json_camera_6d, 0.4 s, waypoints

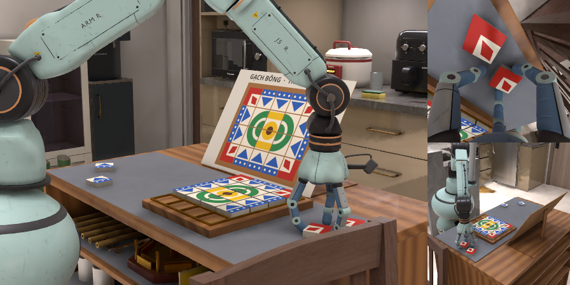R 207 157 1119, 0 98 22, -48 19 -86, 53, tips 0 -33 146, 31 18 147, -30 17 147. Base. Camera 418, 0 -98 -21
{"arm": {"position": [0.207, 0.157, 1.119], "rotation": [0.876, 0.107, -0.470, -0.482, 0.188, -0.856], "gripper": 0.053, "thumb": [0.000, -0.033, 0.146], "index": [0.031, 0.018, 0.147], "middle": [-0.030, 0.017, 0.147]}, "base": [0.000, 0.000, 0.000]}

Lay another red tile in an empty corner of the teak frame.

{"arm": {"position": [0.201, 0.135, 1.116], "rotation": [0.911, 0.089, -0.401, -0.411, 0.188, -0.892], "gripper": 0.032, "thumb": [0.000, -0.027, 0.145], "index": [0.021, 0.012, 0.144], "middle": [-0.020, 0.012, 0.144]}, "base": [0.000, 0.000, 0.000]}
